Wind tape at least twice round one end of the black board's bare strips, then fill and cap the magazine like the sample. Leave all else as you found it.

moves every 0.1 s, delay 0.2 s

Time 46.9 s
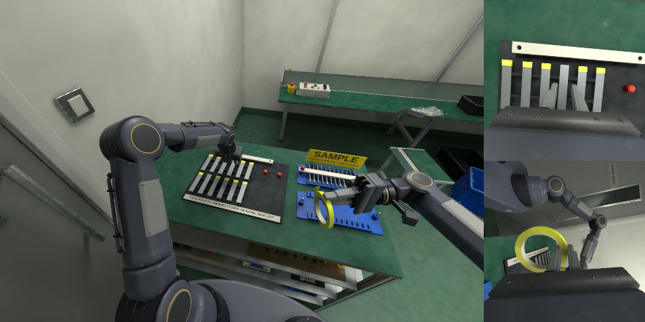C544 R552599315401510491489401509012e634596246 L487647397509594533596500473027e443556320

L498515500
L498519499
L499515499500500500473
L499509499
hold
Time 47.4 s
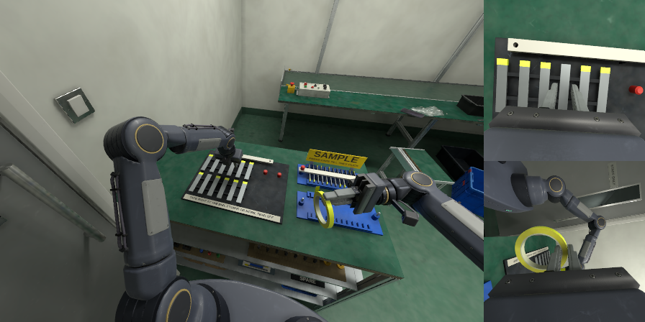C544 R552600315401510491489401509012e634596246 L487651397509594533596500473027e443557322

hold
hold
hold
L499497499
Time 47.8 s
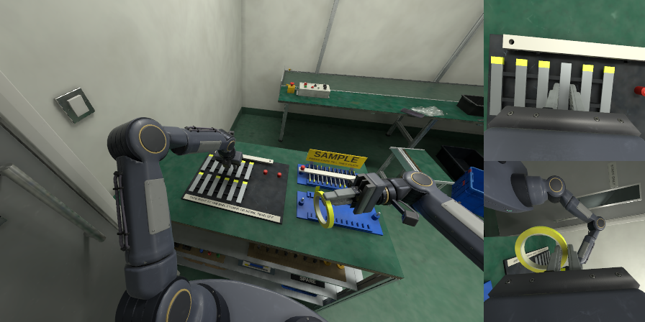C544 R552599315401510491489401509012e634596246 L487655397509594533596500473019e444558322

L499487499
R497499500 L500474496499501500500
R490499506503500500500e501509511 L503460484495509499500
R481499514506499500500e501520525 L507453469490517497500
R469497524510499501500e498532542 L509454455486525495500
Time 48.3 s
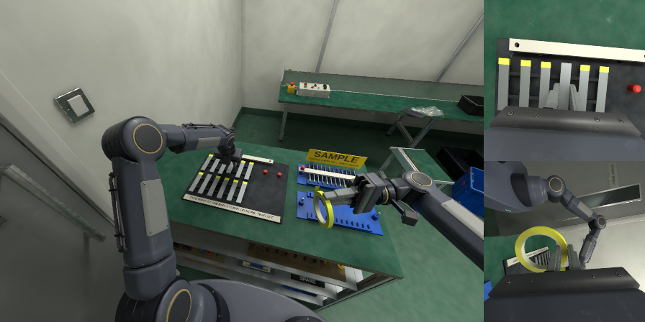C544 R552599316401510491489401509012e634596246 L487648396510594531596500472019e443556321

R460497531513499501500e492541555 L511457445484531493500
R454497531514499501500e486543558 L512458441484534490500
R453498525512499501500e481537553 L512458441485534488500
R454499516508500501500e480532544 L512456439485534485500
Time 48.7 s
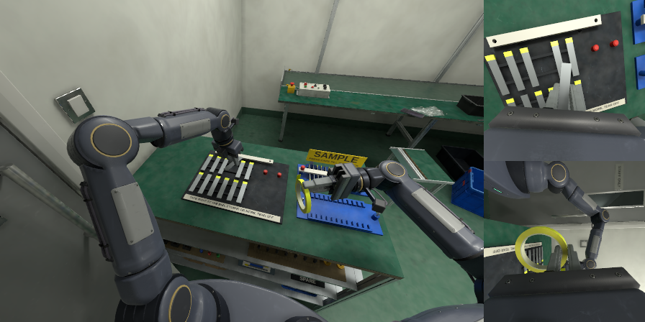C544 R539599326401511490490401494012e633608261 L491630378524597507579485441019e434552313

R458501506504500501500e481527534 L512456439486533483500
R468502500502501500500e486520522 L511457442488531481500
R479502498e491511513 L510460447489528481500
R488500498e495504507 L508468457492522484500
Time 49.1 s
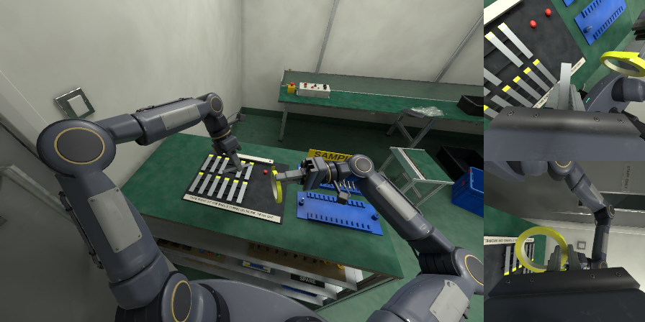C544 R521599332401510490492402484012e625621280 L496612354540588474539459418019e427550307

R493500498e498500503 L505477470494515489500
L503487482496508493500
R498500499 L502492490498505496500
L501497495499502498500
